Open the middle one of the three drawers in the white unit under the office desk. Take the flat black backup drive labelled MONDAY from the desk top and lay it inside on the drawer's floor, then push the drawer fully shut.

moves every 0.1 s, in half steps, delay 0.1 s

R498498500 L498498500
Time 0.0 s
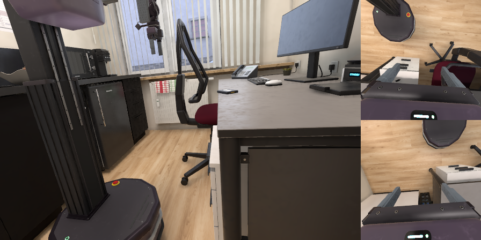C515 R483474331500600500521500598110e421367311 L471475510500600500521500598110e422371553

R496502500502500498500 L508500500500498498500
R494510502504502494500 L524500500498494494500
R490522502508504488500 L550502499498488488500
R488532502514504482500 L580502500498480484500
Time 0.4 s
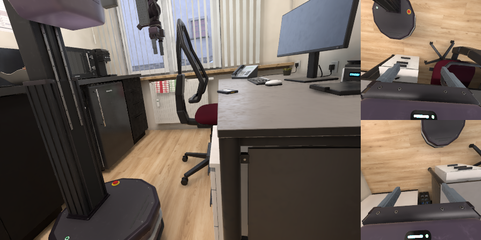C515 R482476332505600503522496597110e417370308 L477475510505600499516500599110e424373554

R486538504516506476500 L598504500496476480500
R486542504517508474500 L606502500494474478500
R484542508517508474500 L610500500496472478500
R486542512517508474500 L610502500496472478500
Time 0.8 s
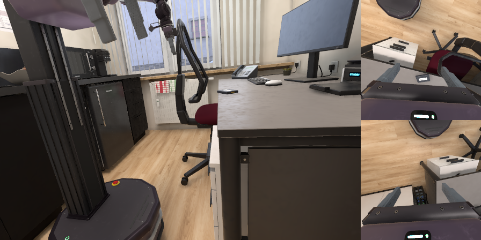C515 R480486333524596516525479595110e400385300 L501476510520598498496503600110e433386557

R488542516515508474500 L608502502496472478500
R490542520516510476500 L608500504496470478500
R494542524514512476500 L608500504498470480500
R495544528514512476500 L606498504498470480500
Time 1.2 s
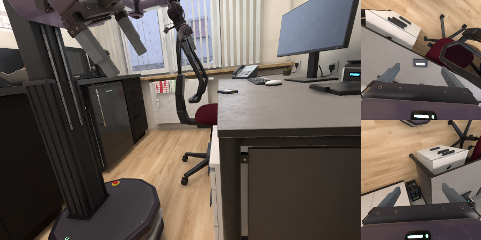C515 R478496337543587524526463589110e380410301 L526477511535594501474508596110e444406555

R497544532514512478500e452558525 L602500506498468480500
R501542534514512480500e464546523 L598500508498466482500
R505542540514514480500e467558529 L594500510500466484500
R509540544514516478500 L588498514500468484500
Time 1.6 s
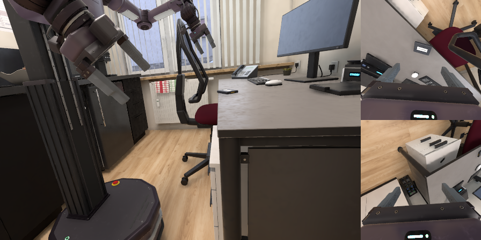C515 R479504344557578528527451583110e373420305 L545477512544589508455514588110e452419549

R511542550514516480500 L582496516500466486500
R513542558514516480460 L574494518500464490500
R519542564516518480460 L568492519500464492500
R523544568518518482460 L560492519502464494500
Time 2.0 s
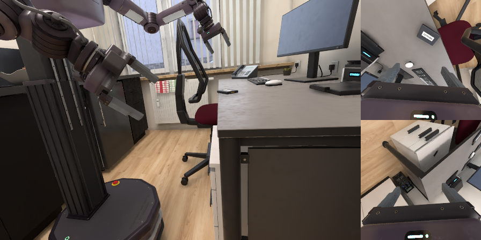C515 R482516358573563527529436572110e365441320 L565477516547586521432520571110e467428536

R525544573518516484500 L552486517500464496500
R530540577518516486500 L544482515500464498500
R532538581520514486460 L534478513500464502500
R532536581522512488460 L524474510498464504500
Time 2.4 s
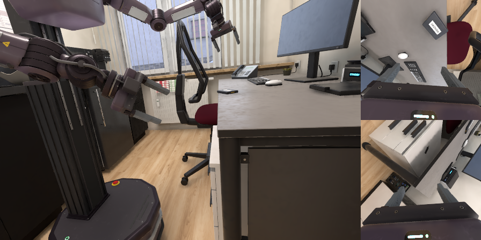C515 R489525375583550525528424558071e365458338 L576474520539586533415520549110e478426524

R534536581522510490500 L516470508498464504500
R534534583524508490500 L508468506498464504500e539476439
R534530583526506489500 L500464504498464506500e533478439
R534528585528502491500 L494464500496466508500e529472447
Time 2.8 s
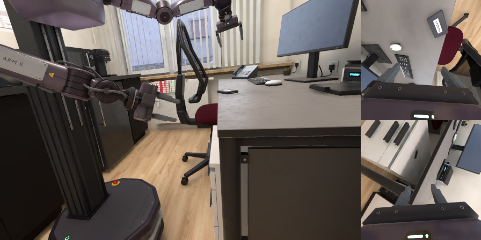C515 R496532392588540527526414543046e371467351 L579469522527588539405518526110e486422514

R534524585528500493500 L490462496496466510500e525470453
R534522587530498493500 L484462494496466510500e519472462
R532518589530496493500 L478458494496466510500e515466470
R530514591532494495500 L474456495496466510500
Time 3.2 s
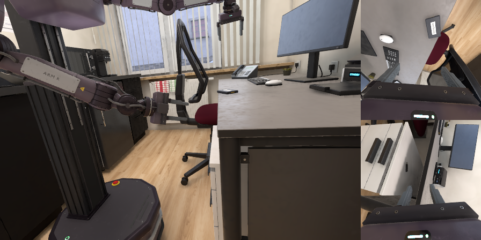C515 R505538412589528535520405523046e382473364 L577461521509591541401510500110e491415504

R528510587532492497500 L470456493494466510500
R526506583528492497500 L470456491494468510500
R519502568522494498500 L474464491496474508500
R511498546516496500500 L478476492498482506500
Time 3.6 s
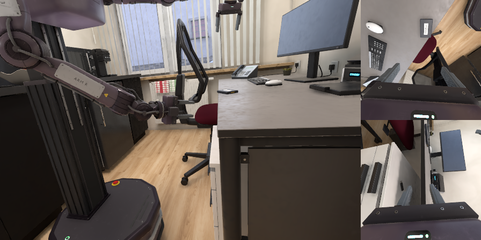C515 R512540433588515546517401500046e399475378 L572451520491593536404501472110e494404500

R502498524510496500500 L484486494
L490492496500498500500
hold
hold
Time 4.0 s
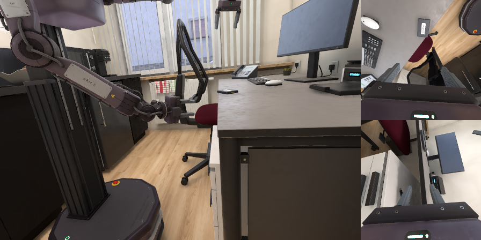C515 R512540436587513548517401496046e401475379 L570450519488593536405500469110e494402499

hold
hold
L492498498
hold
R498496496
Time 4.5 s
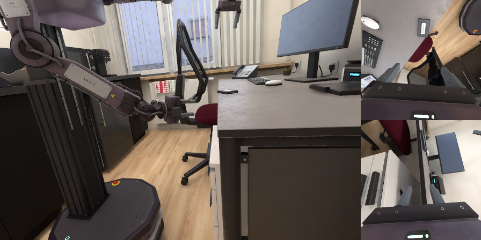C515 R512540436587513548517401496046e401475379 L570450519488593536405500469110e494403499

hold
hold
hold
R498500500 L494498498
R498506500e506506498 L494504498
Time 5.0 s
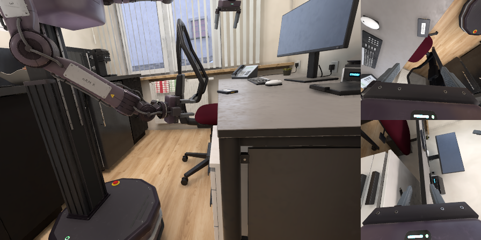C515 R512540436587513548517401496046e401475379 L570450519488593536405500469110e494403499

R498512498e506514498 L492512498e500514498
R498520498e504522500 L492518498e500522498
R498526500e504528502 L494524498e500530498
R498532500e504536500 L494532498e500538498
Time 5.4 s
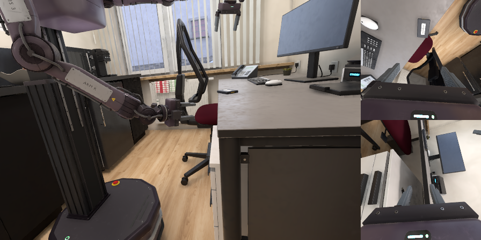C515 R512544436587513548517401496046e402478379 L570454519488593536405500469110e494405500

R498540498e506540502 L494540498e500542498
R498546498e510540504 L494546496e500548498
R498550500e514538504 L494548496e500548498
R498544498e508540502 L494542498e500544498
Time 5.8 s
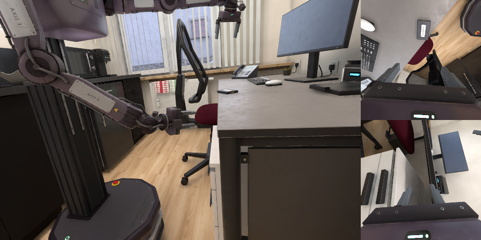C515 R512556436587513548517401496046e403489379 L570465519488593536405500469110e494417499

R498540498e504540502 L492540498e500544500
R498538500e504540500 L492538498e500542498
R498538500e504540500 L494538498e500542498
R498540498e504540502 L494538498e500544498
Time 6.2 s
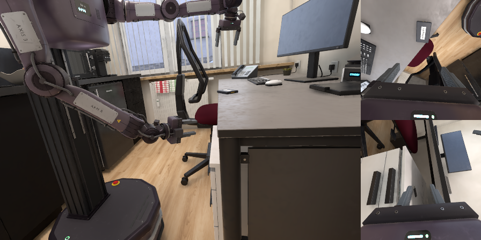C515 R512565436587513548517401496046e403498379 L570475519488593536405500469110e494426499

R498542498e506540502 L494540498e500544498
R498538500e504540500 L494536498e500542498
R498538500e504540500 L494536498e500542498
R498538498e502540500 L494536496e500542498
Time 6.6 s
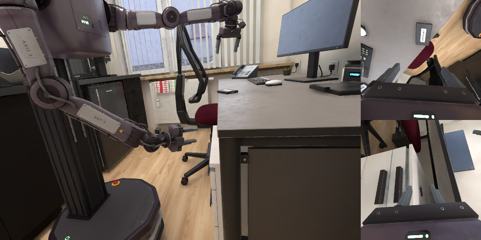C515 R512574436587513548517401496046e403507379 L570484519488593536405500469110e494436500

R498540498e504540502 L492540498e500544498
R498538498e504540502 L494538498e500542500
R500536500e502540500 L494536498e500540498
R500538500e502542500 L494536498e500542498
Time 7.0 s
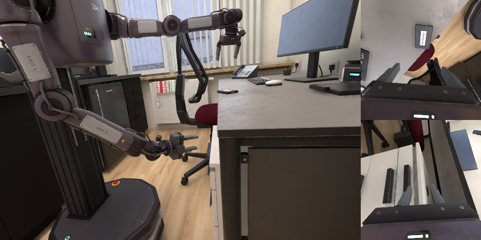C515 R512583436587513548517401496046e403516379 L570493519488593536405500469110e494445500

R498540498e504542500 L494540498e500544498
R498542498e506540502 L494542498e500544498
R498540500e504540500 L494538498e500542498
R498538500e502540500 L494536498e500542498
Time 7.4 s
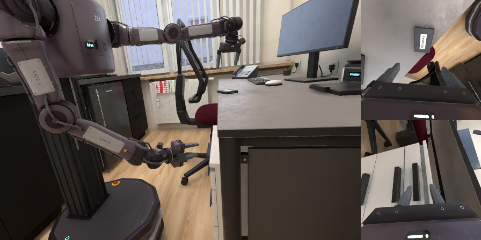C515 R512593436587513548517401496046e403526379 L570503519488593536405500469110e494454499

R498538498e502540500 L494536498e500542498
R498538498e502540502 L494538498e500544498
R498540500e504540502 L494540498e500544498
R498538500e504540500 L494538498e500542498
